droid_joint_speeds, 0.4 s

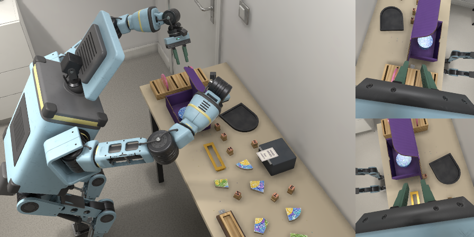R joints 137 30 -86 59 -61 87 -59, 654 -165 210, 4 49 -87, 100 2 5, 32. L joints 138 32 -88 62 -59 85 -57, 650 168 207, 4 -51 -86, -100 -1 -4, 32. Torso joints 302. Base. Camera 138 -1341 1455, 21 67 -72, 94 -34 -4

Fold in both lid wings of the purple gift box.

[-0.01, -0.20, 0.00, -0.41, 0.02, 0.15, -0.16, 0.71, -0.01, -0.15, 0.00, -0.36, 0.02, 0.14, -0.14, 0.71, 0.000, 0.000, 0.000, 0.000]
